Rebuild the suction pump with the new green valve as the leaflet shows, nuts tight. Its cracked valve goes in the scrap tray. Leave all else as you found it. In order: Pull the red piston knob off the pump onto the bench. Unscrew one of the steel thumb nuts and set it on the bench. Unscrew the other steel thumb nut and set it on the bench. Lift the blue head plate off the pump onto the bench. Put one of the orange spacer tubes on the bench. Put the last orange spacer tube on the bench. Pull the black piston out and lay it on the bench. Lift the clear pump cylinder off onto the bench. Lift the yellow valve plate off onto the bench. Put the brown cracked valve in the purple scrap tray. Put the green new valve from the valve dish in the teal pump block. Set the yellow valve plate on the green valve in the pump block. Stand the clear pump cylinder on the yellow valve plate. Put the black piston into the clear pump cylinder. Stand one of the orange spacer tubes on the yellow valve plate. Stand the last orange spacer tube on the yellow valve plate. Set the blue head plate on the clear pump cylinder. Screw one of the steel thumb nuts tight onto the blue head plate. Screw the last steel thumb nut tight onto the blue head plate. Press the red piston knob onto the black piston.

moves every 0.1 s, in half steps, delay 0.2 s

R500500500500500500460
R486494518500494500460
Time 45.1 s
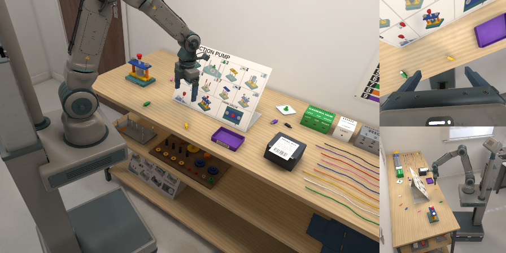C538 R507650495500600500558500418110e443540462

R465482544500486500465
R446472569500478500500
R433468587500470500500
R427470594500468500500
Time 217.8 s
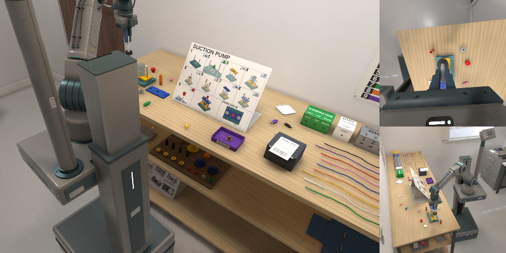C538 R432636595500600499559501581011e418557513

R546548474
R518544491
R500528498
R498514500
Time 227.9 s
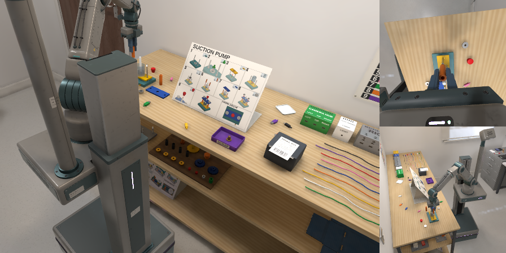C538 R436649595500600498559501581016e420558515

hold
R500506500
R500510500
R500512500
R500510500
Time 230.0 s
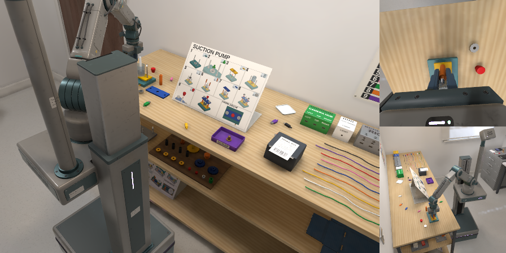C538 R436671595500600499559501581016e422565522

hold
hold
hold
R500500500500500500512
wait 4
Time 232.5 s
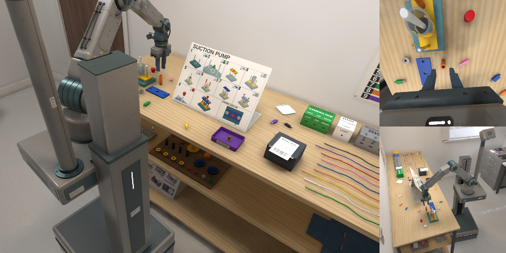C538 R475666578499600498559502581033e439561513

hold
hold
R500500500
hold
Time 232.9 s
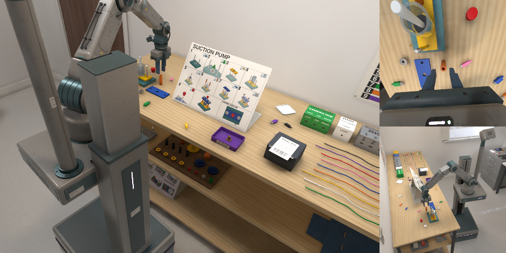C538 R475669578500600498559501581033e439562514

R500504500
R500526500
R500548502
R500550502
R500536500
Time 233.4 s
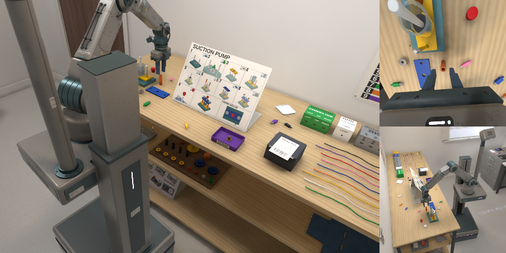C538 R475671578500600498559501581033e439563515

R500520498
R500510500
hold
hold
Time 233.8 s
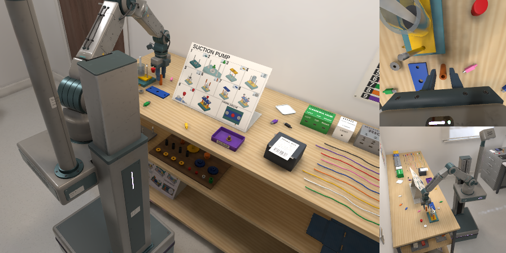C538 R475679578500600498559502581033e441567518

R500500500500500500467
hold
hold
hold
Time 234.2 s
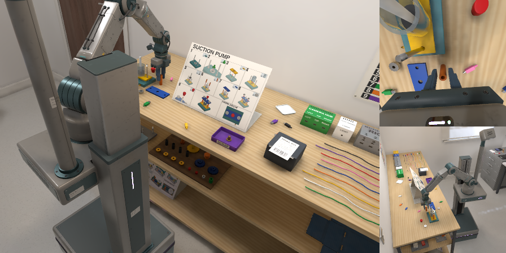C538 R475680578500600498559502581016e441567518

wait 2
R500468500
R498434500
R494408499
R486398499
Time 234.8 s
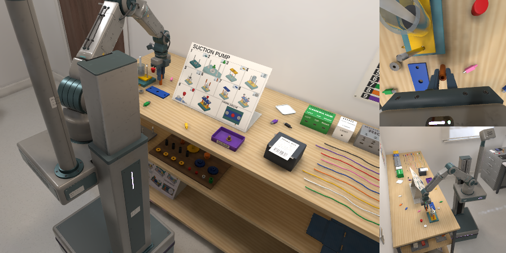C538 R475677578500600498559502581016e441566517

R467396502
R446406504
R428428505
R424454504
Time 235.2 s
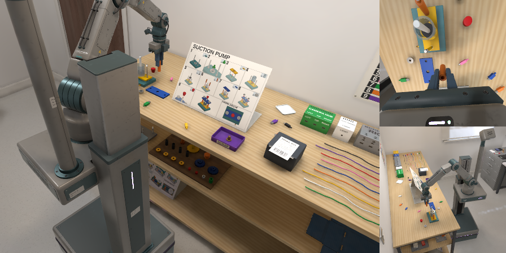C538 R471656579500600499559501581016e436557509

R447488502
R477514502
R496520501
R498512502
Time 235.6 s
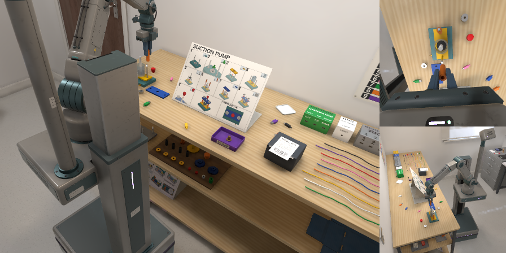C538 R457646579500600499559501581016e428552505

hold
hold
hold
R500506498
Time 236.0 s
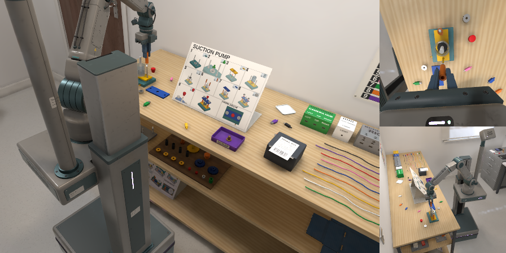C538 R456649580500600498559502581016e428553506

R500510498
R500512500
R500510500
R500510500
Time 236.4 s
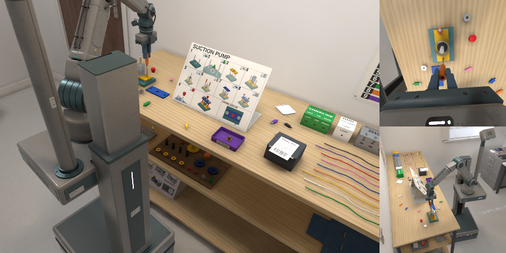C538 R456650580500600498559501581016e428553506

R500508500
hold
R500502500
hold
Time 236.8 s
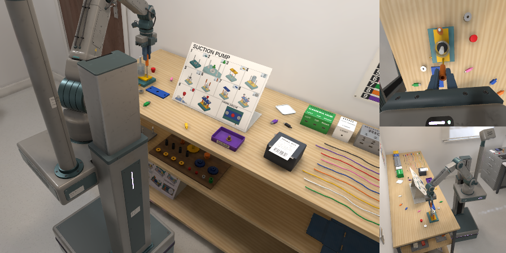C538 R456652580500600498559502581016e429553507

hold
R500522500
R500544500
R500560500
R500580500500500500500
R500560500
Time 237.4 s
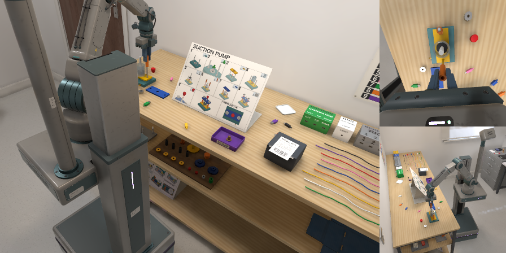C538 R456655579500600499559501581016e429554508

R500544500
R502528500
R502516500
hold
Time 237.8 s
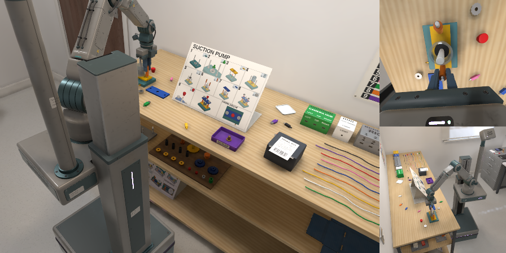C538 R456669580500600499559501581016e431559513

hold
R500502500500500500512
hold
hold
